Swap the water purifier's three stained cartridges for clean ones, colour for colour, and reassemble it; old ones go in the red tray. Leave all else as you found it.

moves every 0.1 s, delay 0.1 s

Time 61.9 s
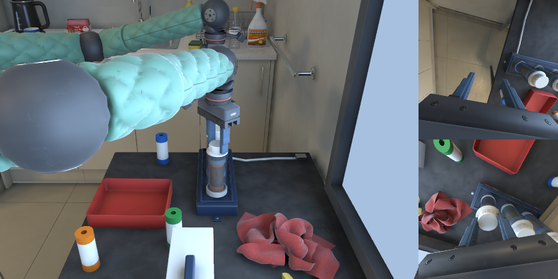C529 R505615447500600500432500573041e455537331 L505601533500600500500500400059e389580572

R499498498500445500500e502511508
R499498498500446500500
R499498498499445500500
R499498498500445500500
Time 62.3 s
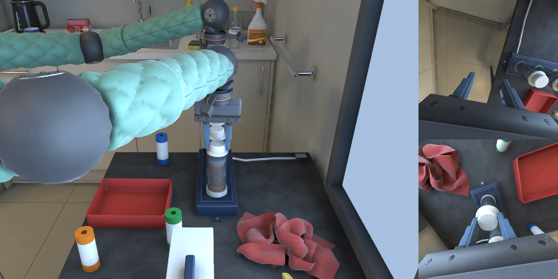C529 R505615447500600500400500499041e455540331 L505600533500600500500500400059e389581572

R499498498500445500500
R500498498500446500500
R500498498500446499500e502508509
R500498498500446499500
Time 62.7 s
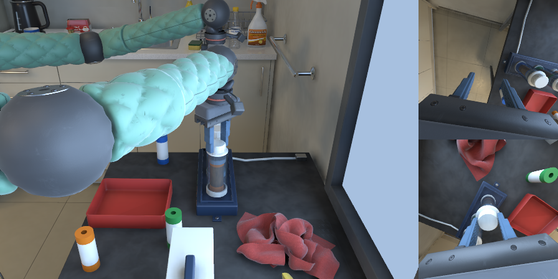C529 R505615447500600500434500425041e455544330 L505600532500600500499500400059e389581572

R500498498500446499500
R500498498500445499500
R500498498500444499500
R500498498500445499500
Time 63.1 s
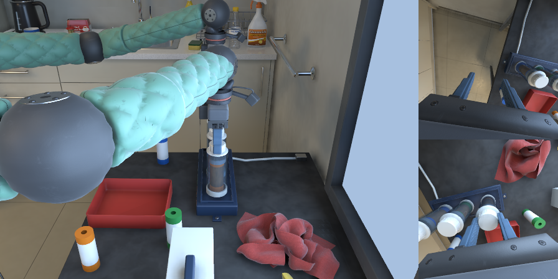C529 R504615447500600500511500401041e455545330 L505601533500600500499500400059e389580572

R500498499500448499510
R500498499500468500509
hold
hold
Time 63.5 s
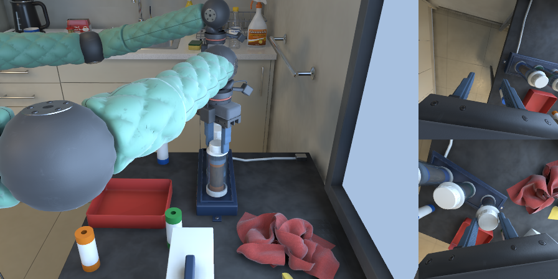C529 R505614447500600500571500430051e456548330 L505600532500600500499500400059e389580572

R499499499500504499500e501501509
R499498499500523499500
R499498499500544500500
R498499499500553500500
